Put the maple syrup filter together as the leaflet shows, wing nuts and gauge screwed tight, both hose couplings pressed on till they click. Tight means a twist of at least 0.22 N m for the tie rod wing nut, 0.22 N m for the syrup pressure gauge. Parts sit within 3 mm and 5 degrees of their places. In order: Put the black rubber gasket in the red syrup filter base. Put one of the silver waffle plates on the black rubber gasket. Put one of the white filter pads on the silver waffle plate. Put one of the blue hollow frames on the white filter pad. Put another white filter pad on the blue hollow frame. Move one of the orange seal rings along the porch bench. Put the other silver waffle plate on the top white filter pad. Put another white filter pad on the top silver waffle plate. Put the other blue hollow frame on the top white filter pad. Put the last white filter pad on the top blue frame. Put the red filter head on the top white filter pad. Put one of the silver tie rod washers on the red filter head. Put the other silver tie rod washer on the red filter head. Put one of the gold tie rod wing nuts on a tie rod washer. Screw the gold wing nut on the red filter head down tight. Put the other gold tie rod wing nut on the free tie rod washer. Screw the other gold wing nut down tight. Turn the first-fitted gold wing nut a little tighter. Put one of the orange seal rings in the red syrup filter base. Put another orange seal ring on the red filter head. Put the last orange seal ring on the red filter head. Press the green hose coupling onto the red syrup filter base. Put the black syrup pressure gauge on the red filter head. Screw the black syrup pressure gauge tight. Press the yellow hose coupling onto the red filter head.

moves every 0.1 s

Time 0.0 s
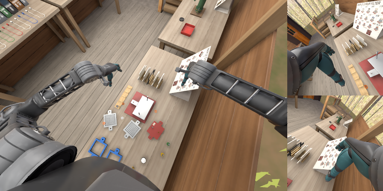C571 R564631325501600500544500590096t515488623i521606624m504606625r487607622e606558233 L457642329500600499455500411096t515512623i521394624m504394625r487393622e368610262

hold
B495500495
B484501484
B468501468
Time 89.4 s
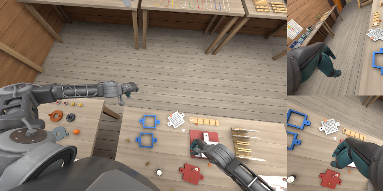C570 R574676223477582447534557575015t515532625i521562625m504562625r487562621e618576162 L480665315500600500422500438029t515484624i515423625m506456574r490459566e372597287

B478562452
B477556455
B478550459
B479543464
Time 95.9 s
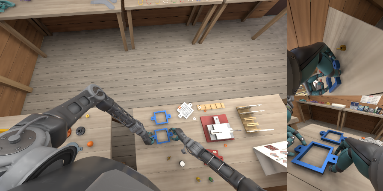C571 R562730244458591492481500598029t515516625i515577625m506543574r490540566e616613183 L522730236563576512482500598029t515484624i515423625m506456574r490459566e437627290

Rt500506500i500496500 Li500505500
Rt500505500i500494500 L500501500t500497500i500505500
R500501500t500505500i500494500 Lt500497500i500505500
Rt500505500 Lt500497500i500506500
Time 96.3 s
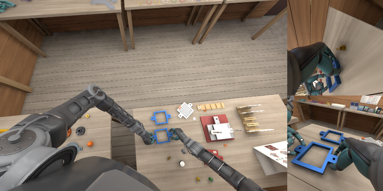C571 R562729244458591492481500598018t515524625i516570626m506543574r490540566e616613183 L522730236563577512482500598020t515478624i515430626m506456574r490459566e437627290

Rt500505500i500494500 Lt500496500i500506500
Rt500506498i500493498 Lt500496500i500506500
Rt501518495i502481494m500500497r500500498 Li501506498
Rt502529489i504471488r500500497 Lt502484496i503518494m500500498r500500498
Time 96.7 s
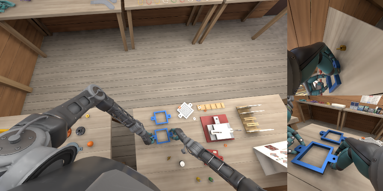C571 R562730244458591492481500598015t515526624i515567625m506544573r490540565e616613183 L522730236563577512482500598017t515477625i515434626m506456574r490459566e437627290

Rt503532488i505469487m500500497 Lt503472491i505528489m500500497r500500497
R500498500t503533487i506469487m500500497r500500497 L500499500t503467488i505530487m500500497
R501492501m500500497r500500497 L499492500t503467488i505531487m500500497r500500497
R500483500m500500497 L499484500t503468488m500500497r500500497
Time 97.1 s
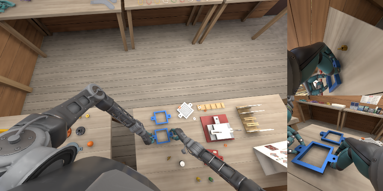C571 R562728244458591492481500598014t515527624i515567625m506544569r490540561e617612183 L522727236563577512482500598014t515475624i516435625m506456570r490459562e437627291

R501470501m500500497r500500497 L500471500m500500497
R502460500 L501460500t503476492i504524491m500500497r500500497
R502453500m500500497r500501497 L501452500t502484496i503517495m500500497
R501449500 L500450500m500500497r500499497
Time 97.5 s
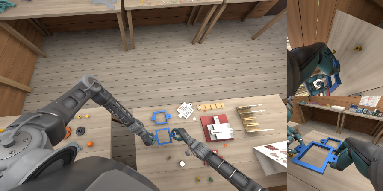C571 R562710244458591492482500598014t515527624i515567625m506544566r490541558e622602177 L523710236563577512482500598015t515475624i515434625m507456566r490459559e435618298

R500448500m500500497r500501498 L499449499t502486497i502515496m500500497
R500450500 L500451499r500499498
R500459500 L500460500t502485496m500499498r500499499
R501471499m500501499r500501499 L500471500t502484496
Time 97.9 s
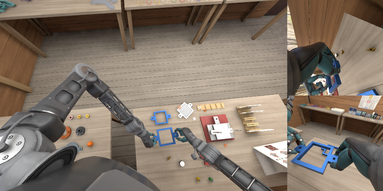C571 R562692244458591493482500598013t515527624i515567625m507544563r490542557e626588172 L522692236563577512482500598016t515476624i515434625m507456563r490458556e433607306

R500485499 L499484500
R500494500
Lt503481495i503518494r499499499
Lt503478494i504521493
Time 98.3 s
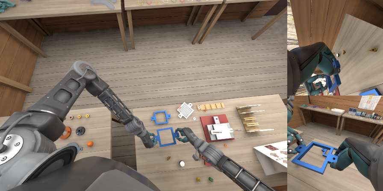C571 R562689244458590492482500598014t515527624i515567625m506545563r490542556e627585171 L522689236563577512482500598016t515476624i515435625m507455563r490457556e433604307

Lt503473491i504525490 B500499500
Lt504470490i505528489 B503495502
Lt504467488i506531487 B508488506
Lt504468488 B513479510
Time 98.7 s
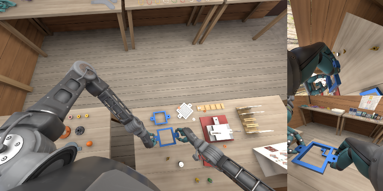C570 R557683245458590493483500599014t515527624i515567625m506545563r490542556e620579171 L517684238563577511483500599015t515475624i515435625m507455563r489457555e429598310

B518470513
B523463517
Lt504471490i505528489 B526456520
Lt504468488i506531487 B528449523
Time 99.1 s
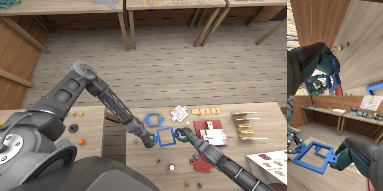C570 R561685244458590493482500598014t515527624i515567625m506545563r490542556e622581170 L521686237563577511482500598015t515475624i516434626m507455563r489457555e430600309

B531444525
B532441527
B531438527
B530437527
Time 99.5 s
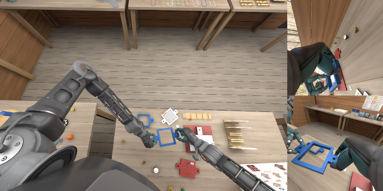C571 R564689245458590492482500598014t515527624i515567625m506545563r490542556e625585171 L524690237563577511482500598015t515475624i515435625m507455563r489457555e433604310

Lt504471490i505528489 B529437527
Lt504470489i505530488 B526439527
Lt504468488i505531487 B523442525
Li503531486 B521447522
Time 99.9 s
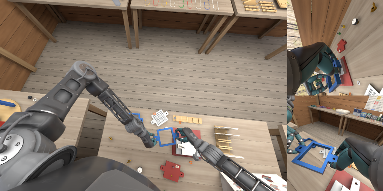C570 R562686245458590492481500598014t515527624i515567625m506545563r490542556e625582173 L523686237563577512481500598015t516475624i518435626m507455563r489457555e431601309

B518453520
B513460517
Rt502532488i506468487r500501500 B510469513
B507478509
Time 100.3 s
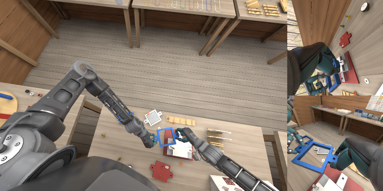C570 R557686244458590493483500599014t515527624i515567625m506545563r490543556e619582171 L517687237563577510483500599015t515475624i515435625m507455563r489457555e428601310

B504488505
hold
hold
hold
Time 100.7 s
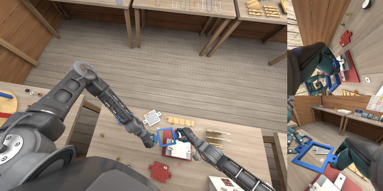C570 R556686243458590493484500599014t515527624i515567625m506545563r490543556e620582170 L516686237563577510484500599015t515475624i515435625m507455563r489457555e429601310

hold
L500499500
hold
hold
hold
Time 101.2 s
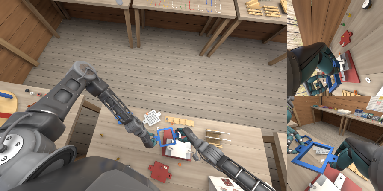C571 R556686243458590493484500599014t515527624i515567625m506545563r490543556e620582170 L516686237563577510484500599015t515475624i515435625m507455563r489457555e429601310

R511500488500504500500 L510501494501504496500
R523500475500508500500 L521501488501508492500
R535500462500512500500 L533501480500511491500
R539500457500514500500 L539500479501513491500
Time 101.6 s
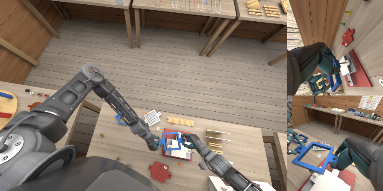C571 R567686232457590499497500600014t514527624i515567625m506545563r490543556e618578158 L526687231572570502496501600015t515475624i515435625m507455563r489457555e437603308

R542500453500515500500 L544500477501515492500
R540500455500514500500 L543500478500514494500
R531500465500511500500 L535499484500511497500
R519501476500508500500 L524499489500508499500
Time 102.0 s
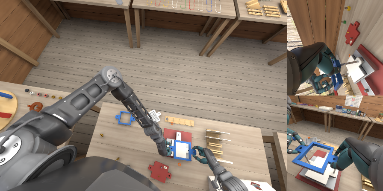C571 R582686216458591506515500599014t514527624i515567625m506545563r490543556e613568144 L542687221576564488515500599015t516475624i515435625m507455563r489457555e459600304

R509501487 L513500495
R503500494500502500500 L507500498500501500500
hold
hold
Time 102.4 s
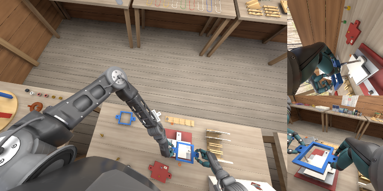C571 R584686213459591508519500598014t514527624i515567625m506545563r490543556e612566142 L545687220575564486518500598015t516475624i515435625m507455563r489457555e465598302

R498500501500499501500
hold
hold
hold
R497502503500498500500 L500501501500498500500
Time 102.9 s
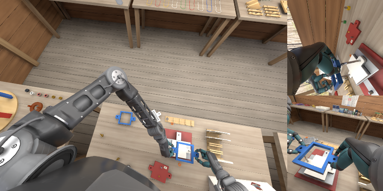C571 R584686213458590508519500598014t514527624i515567625m506545563r490543556e612566142 L545687220575564486518500598015t516475624i515435625m507455563r489457555e465598302

R496503505500497500500 L499502501
L498502501500498499500
L499501501500498499500
R497500501500499500500
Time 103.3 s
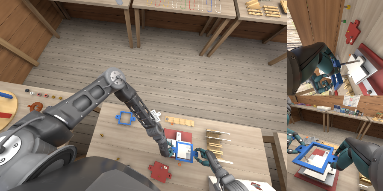C570 R584687214458591507516500599014t514527624i515567625m506545563r490543556e613567143 L544687220576564488516500599015t516475624i515435625m507455563r489457555e463601302

L501500500
hold
hold
hold
R498501501
